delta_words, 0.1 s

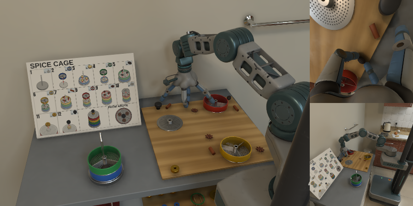R 136 713 1061, 10 99 -3, 25 0 97, 26, tips 0 -22 157, 115 0 145, 0 23 157, -114 0 146. Base. Camera 744, -1 56 83, 100 1 0

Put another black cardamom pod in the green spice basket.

R left 2 up 28 near 3 ccw 1 close 15t500502499i500500500m500496498r500500500 B500500500
